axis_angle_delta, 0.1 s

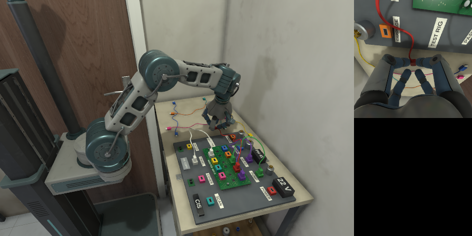R 584 51 50, -1 28 -96, -77 60 19, 23, tips 0 -22 157, 22 0 157, 0 20 155, -20 0 156. Base. Camera 295 -598 562, 14 82 -56, 98 -20 -5

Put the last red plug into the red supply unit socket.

position: 0.0 -0.3 1.2; rotation: -0.33 -0.18 -0.93 16.2; gripper: 2.1; thumb: 0.0 0.2 -0.1; index: -0.3 0.0 -0.1; middle: 0.0 0.0 0.0; ring: 0.0 0.0 0.0
base: 0.0 0.0 0.0
